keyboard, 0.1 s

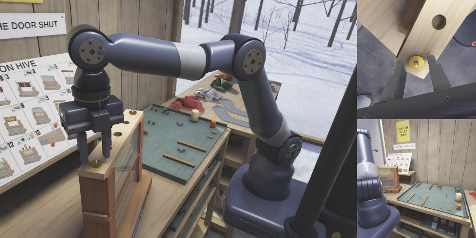R -148 312 443, 0 100 0, 79 0 62, 36. Base. Camera 639, 4 43 90, 100 -9 0

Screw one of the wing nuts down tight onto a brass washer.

> d2 r7 w2
